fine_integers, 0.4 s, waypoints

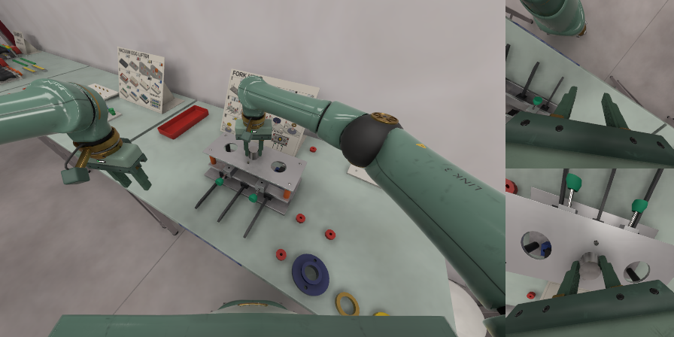R 571 -1 143, 0 0 -100, 0 100 0, 36. L 389 301 204, -1 0 -100, 15 99 0, 46. Base. Head 0 49. Camera 134 0 554, 66 0 -75, 0 -100 0
57055,-126,14299,-51,31408,-6,3553,38857,30064,20378,-2351,-31243,-68,4643,0,0,0,26,8513

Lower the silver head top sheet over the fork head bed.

57055,-126,13099,-52,31369,3,14,38844,30065,20464,-2352,-31250,-72,4643,-34,-33,0,27,8514
